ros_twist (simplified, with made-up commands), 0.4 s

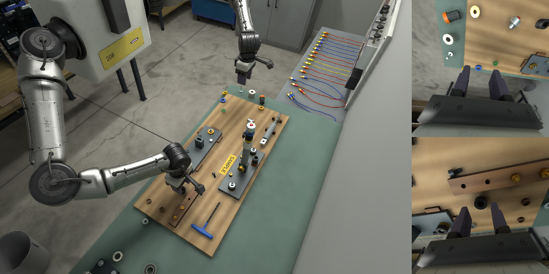R 442 -208 60, -1 0 -100, -1 -100 0, 41. L 432 326 183, 0 0 -100, -1 -100 0, 40. Base. Camera 754 -534 865, -33 54 -77, 86 51 -1

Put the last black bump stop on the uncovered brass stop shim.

right_twist: {linear: {x: 0.002, y: -0.004, z: -0.006}, angular: {x: 0.00, y: 0.00, z: 0.00}}
right_gripper: {position: 0.041}
left_twist: {linear: {x: 0.000, y: 0.000, z: 0.000}, angular: {x: 0.00, y: 0.00, z: 0.00}}
left_gripper: {position: 0.040}
cmd_vel: {linear: {x: 0.000, y: 0.000}, angular: {z: 0.000}}
